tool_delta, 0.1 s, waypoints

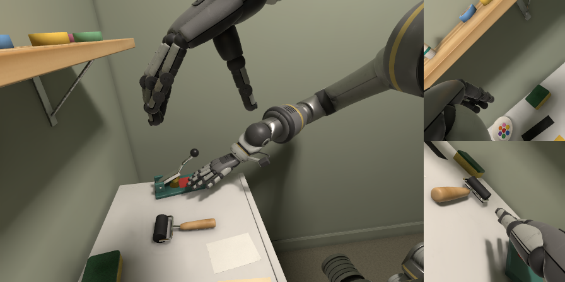R -8 429 527, -21 98 -6, -94 -22 -27, 24, tips 47 87 63, 22 118 85, 4 129 85, -15 122 82, -33 102 73. L -12 72 228, 0 100 0, 99 0 11, 81, tips 13 10 103, 18 -89 104, 3 -90 105, -11 -90 102, -24 -88 86. Camera 445, -3 45 89, 100 6 0

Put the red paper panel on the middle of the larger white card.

R441496515509501500501t501500500i500503496m500500500r500499500l500502498 L500500501
